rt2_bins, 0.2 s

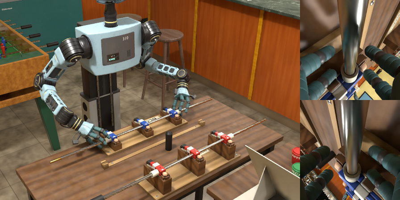R 338 -242 898, 58 58 -57, -71 1 -71, 49, tips 19 -33 131, 19 32 131, -19 32 131, -19 -32 131. L 338 238 896, 58 -57 -58, 71 1 70, 37, tips 19 27 132, 19 -27 131, -19 -27 131, -19 27 131. Base. Camera 1645 -957 1922, -70 53 -48, 60 80 0

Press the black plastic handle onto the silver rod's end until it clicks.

0 120 122 137 128 128 128 137 128 128 128 128 128 128 128 128 128 128 128 128 120 133 136 128 128 128 170 128 128 128 128 128 128 128 128 128 128 128 128 128 128 128
